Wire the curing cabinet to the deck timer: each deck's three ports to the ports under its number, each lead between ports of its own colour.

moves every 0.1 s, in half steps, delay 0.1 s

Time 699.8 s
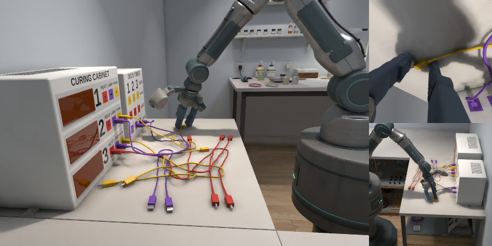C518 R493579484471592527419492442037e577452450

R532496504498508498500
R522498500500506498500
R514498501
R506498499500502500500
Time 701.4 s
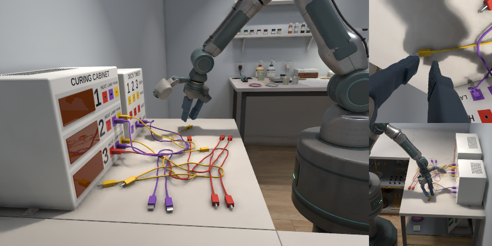C518 R499568481475592529414492450021e585446446

R506460426500528502500
R504462413498534502506
R503468409498538502500
R503476411500536500500
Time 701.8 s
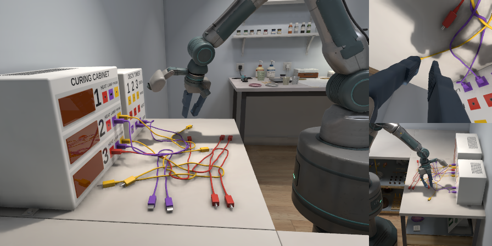C518 R499560464481592533404491472023e588444437

R503490421500532500500
R504506436500526502500
R503526454498518502500
R502540466498512500500
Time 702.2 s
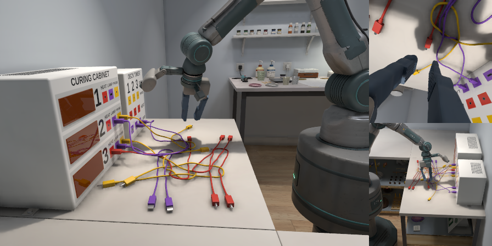C518 R499562449487592537401490492027e584446431

R504548478
R503546486500502500500
R503536494
R503524496
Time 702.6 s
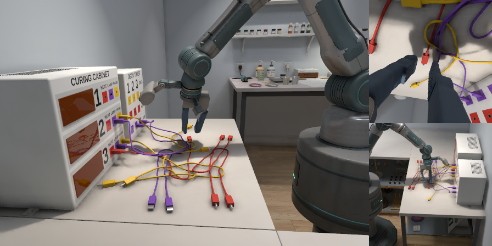C518 R499572446489592537401490495027e578450429

R504510499
hold
hold
hold
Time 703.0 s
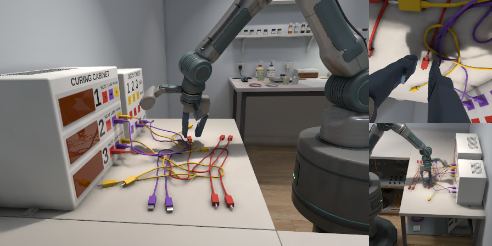C518 R500573446489592537401490495027e578450429

R501506504500500502494
R501512506500498502500
R502516509
R504516511
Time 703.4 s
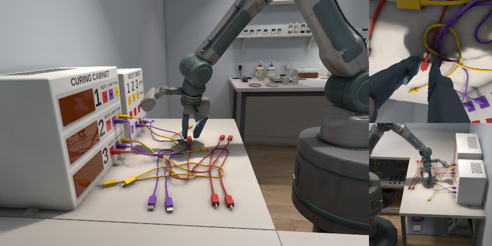C518 R499576447488592537401490494021e577451429

R506514511
R504510509
R503504505
hold
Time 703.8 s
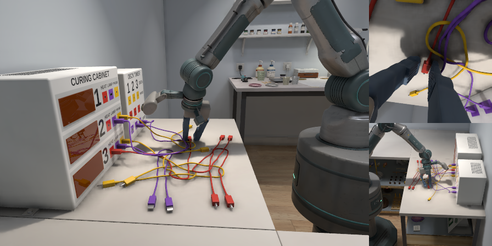C518 R500579448488592537401490494021e575452430

R502498500
R502498500500500500479
hold
hold
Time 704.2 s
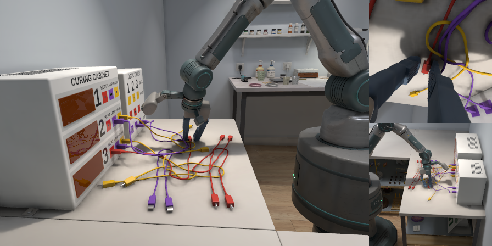C518 R500579448488592537401490494021e575452430

hold
hold
hold
R502494500
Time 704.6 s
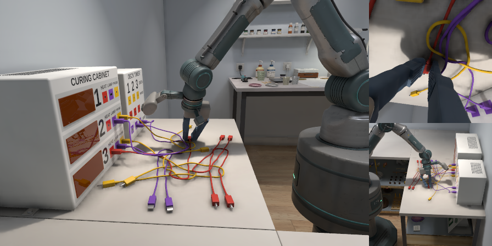C518 R500579448488592537401490494012e575452430

R502488500
R502476500
R502466500
R502468500
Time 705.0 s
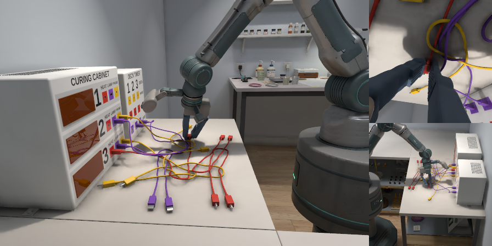C518 R500575448488592537401490494012e578450430

hold
hold
R502498502
hold
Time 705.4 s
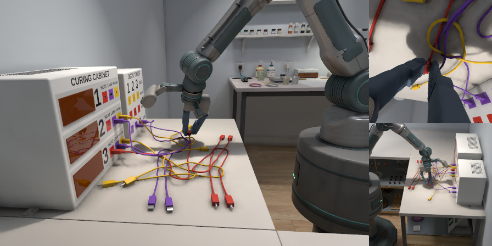C518 R500573448488592537401490494012e578450430

R502486502
R502468502500498500500
R495456505500490500500
R488452512500480502500
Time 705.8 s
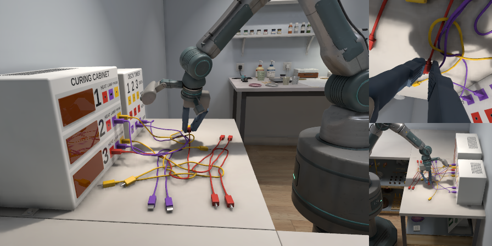C518 R499568449487592536401490491012e581448431

R477458522500470502500
R468464529500458502500
R461472533499450504500
R459476535499446504500
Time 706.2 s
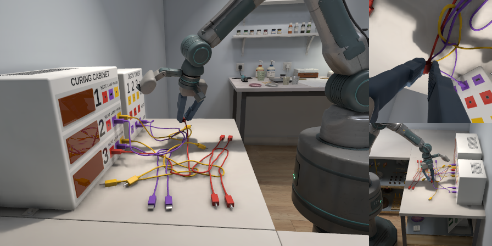C518 R492560454476592531408489462012e586445435

R457478534499444504500
R457482534499442504500
R457484534499442504500
R458484537499442504500
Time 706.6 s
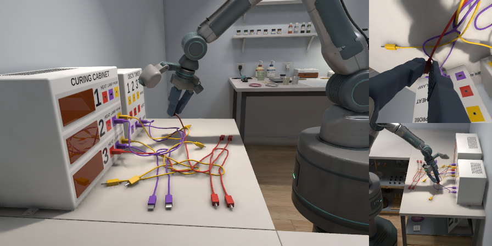C518 R483557462464592517432486428012e586445441

R459484535498442502500
R457486534498442502500
R455488532498444502500
R456490530500448502500
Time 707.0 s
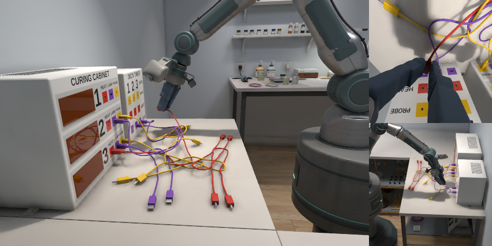C518 R473555469460591499467484407012e580449449

R456494526500456502500
R457500520500466502500
R461504515500478502500
R470506508500490502500
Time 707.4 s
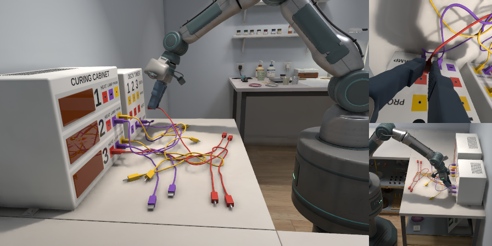C518 R464555474461591488492484402012e572457455

R481504503
R494500501
hold
hold
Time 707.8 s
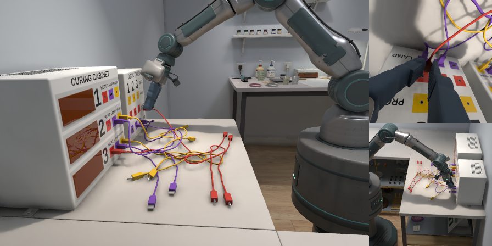C518 R461556474460591487493484402012e570458455

R502496500500498500500
hold
hold
hold
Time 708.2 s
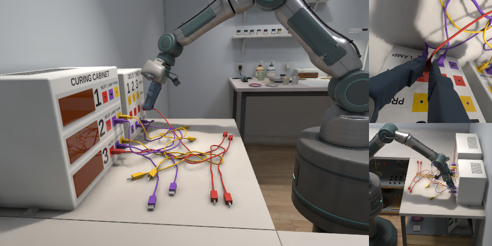C518 R461556474460591487494484402012e570459456

hold
R498498502
R493498503
R491498502
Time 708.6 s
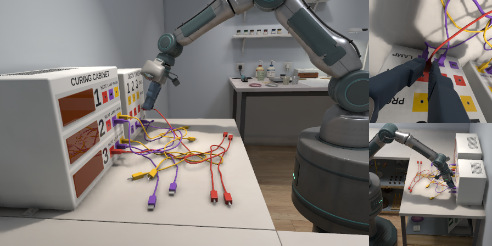C518 R460556474460591487494483402012e569459456

R492496500
R492496500
R492496500
R494496501
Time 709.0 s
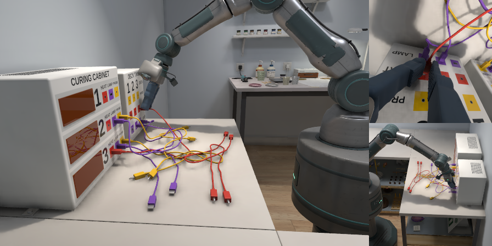C518 R458556474461591487494483402012e568461456

hold
hold
hold
R490498500
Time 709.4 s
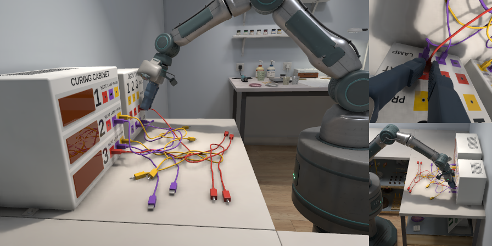C518 R458556474461591487494483402012e568461456

R485498501
R484498501
R481498503
R477498502
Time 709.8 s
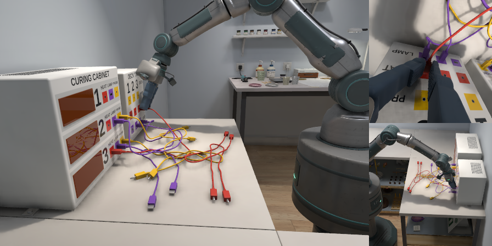C518 R457556475462591487494483402012e566462456

R481498503
R479498502
hold
hold
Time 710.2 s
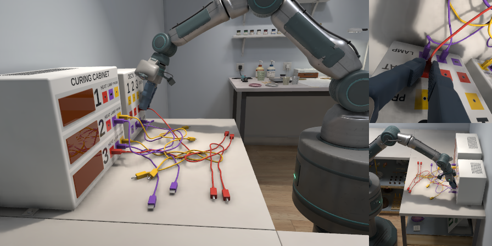C518 R457556475463592486494483402012e565463457

R477498502
R475498501
R473498501
hold
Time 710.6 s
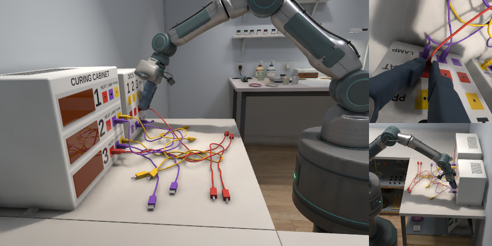C518 R457556475463592486494483402012e565464457

hold
R475498501
R484498501
R492496500
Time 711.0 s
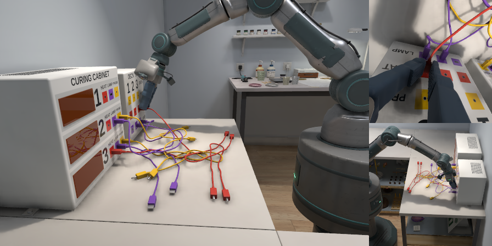C518 R457556475463592487494483402012e565463457

R496496501
R500496500501502504510
R500496500501502504509
R500496498
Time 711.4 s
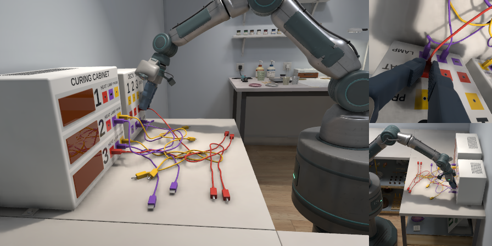C518 R457556475461591487494483402012e566462456

R500494498500500502500
R504490499
R508482502
R512474500
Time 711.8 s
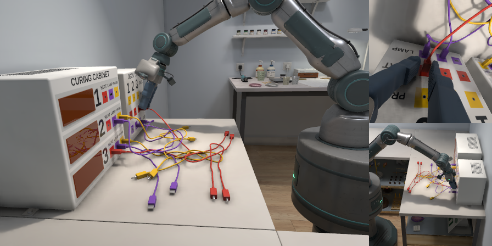C518 R457554475460591487494483402021e567461456

R519470497500496500500
R525468488500492500500
R531474463500484500500
R536484438502474500500
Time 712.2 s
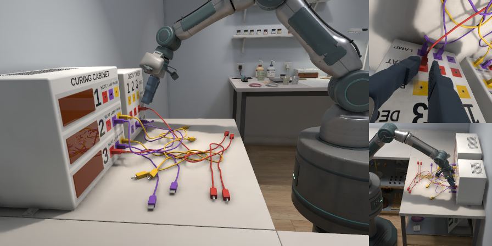C518 R461548471461591485500483401021e572456454

R540496416502464500500
R543502404502458498500
R544506398502456498500
R546508399500456500500
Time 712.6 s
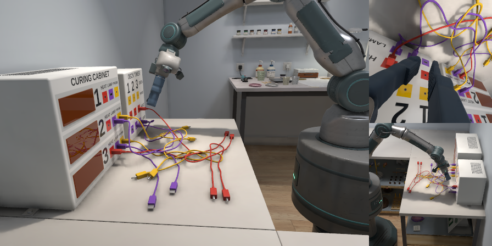C518 R470549451467591476529486405021e577452448

R544510398500456500500
R543512400500456500500
R542514398500456500500
R540516400500456500500
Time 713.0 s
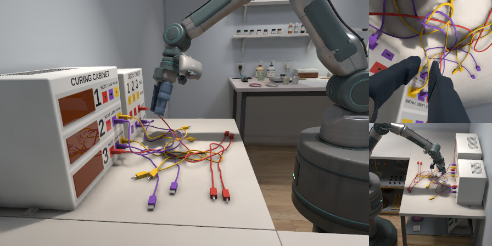C518 R479552430476591468558487419021e579449441

R538518399502456500500
R537520401500456500506
R535522401500458500500
R533524400500458500500
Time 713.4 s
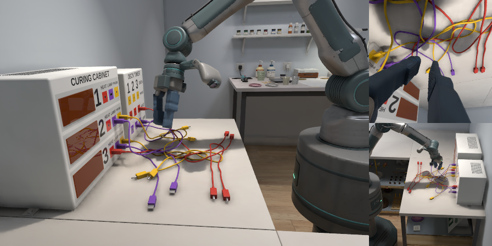C518 R486557408487592463581488442027e577450434

R533524400500458500500
R533526402500458500500
R530530406500458502500
R527532410500460502500
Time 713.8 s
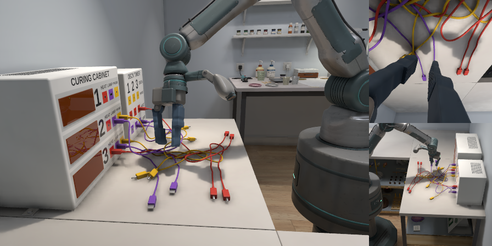C518 R492563387498592461595489470027e574454425

R523534425500470500500
R517534444500478500500
R510530467498488502500
R505524483
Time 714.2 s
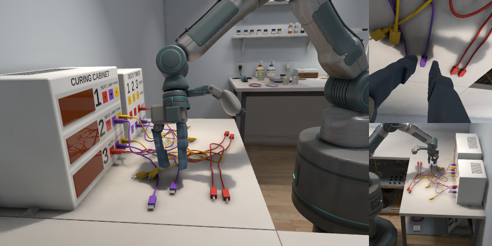C518 R496571374505592462599490487027e569458418

R503512494500500500500
hold
hold
hold
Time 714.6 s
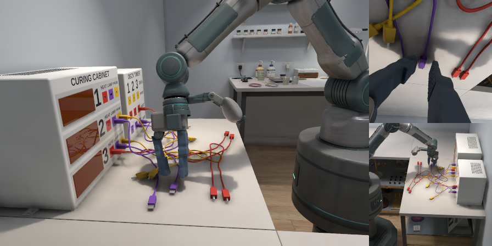C518 R496573373505592462599489488027e568459417

R502500502500500500494
R500504502
R497506504
R495506503
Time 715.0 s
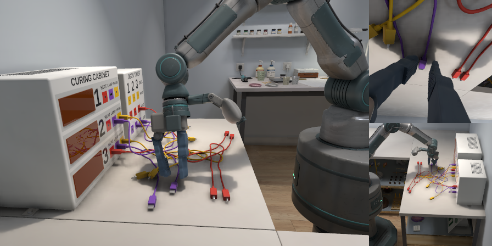C518 R495575373505592462599489488021e567460417

R496506501
R498506498
R499506496
R499506496
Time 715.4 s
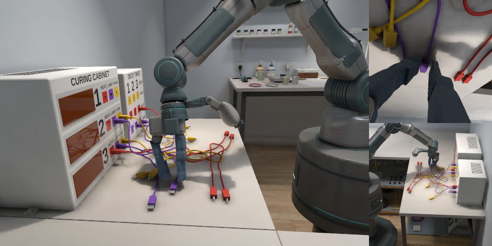C518 R494577373505592462599489488021e566461417

R499506494
R502504492
R502504492
R502504492
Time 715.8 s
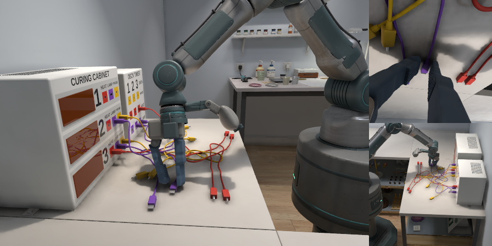C518 R494578371505592462599489488021e565463416

R502504492
R502496500
hold
hold
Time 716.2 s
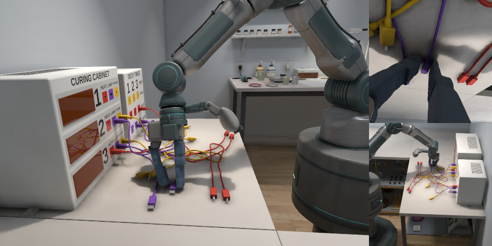C518 R494579371505592462599489487021e565463416

hold
hold
hold
R502498500500500500479
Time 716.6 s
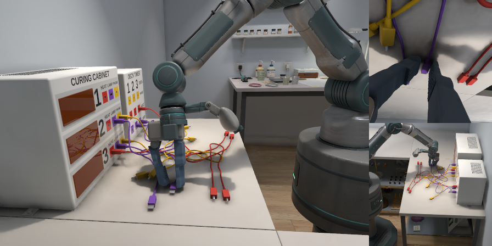C518 R494579371505592462599489488021e565463416

hold
R504496501500498502500
hold
hold
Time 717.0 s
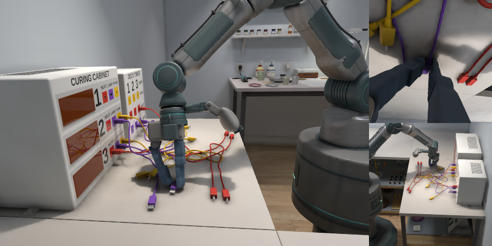C518 R494579371505592462599490488012e565463416

R502492500
R502486500
R502476500
R502466500
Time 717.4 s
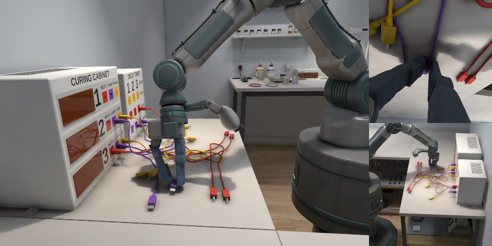C518 R494576371505592462599490488012e566462416

R502468500
hold
hold
hold
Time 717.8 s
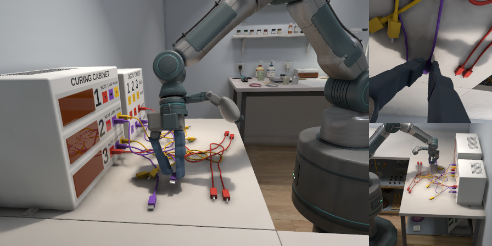C518 R494573371505592462599490488012e567460416

hold
R501476504498502500500
R500456512498506500500
R496446532500518500500
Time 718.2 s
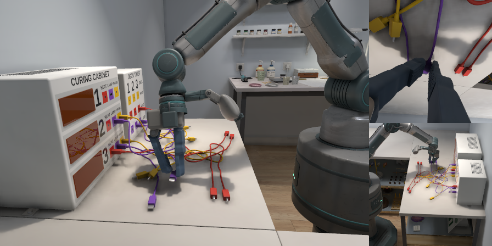C518 R493568372504592461599490486012e569458417

R494450552500530498500
R489456577498542498500
R486462595498552498500
R484468605498556498500
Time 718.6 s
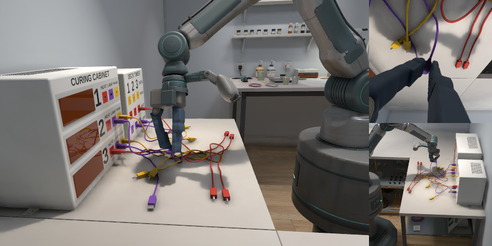C518 R491559387494592461590488458012e576452425

R484474607500558498500
R482478606500560498500
R481478608498560500500
R481480608498560500500
